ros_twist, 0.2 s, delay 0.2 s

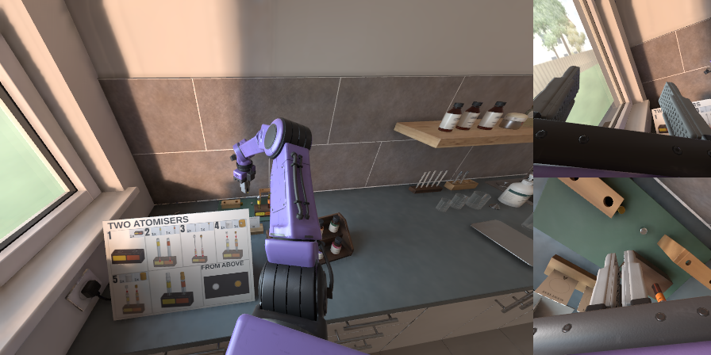R 350 -716 146, 7 -8 -99, -37 -93 4, 8. L 344 143 593, 52 -82 23, -66 -56 -50, 94. Base. Head -75 33. Camera 73 -86 648, 22 -81 -54, -96 -26 0

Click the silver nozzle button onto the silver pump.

right_twist: {linear: {x: -0.044, y: -0.002, z: 0.007}, angular: {x: 0.04, y: -0.02, z: -0.19}}
right_gripper: {position: 0.006}
left_twist: {linear: {x: 0.000, y: 0.000, z: 0.000}, angular: {x: 0.00, y: 0.00, z: 0.00}}
left_gripper: {position: 0.094}
cmd_vel: {linear: {x: 0.000, y: 0.000}, angular: {z: 0.00}}
head: {pan: 0.00, tilt: 0.00}
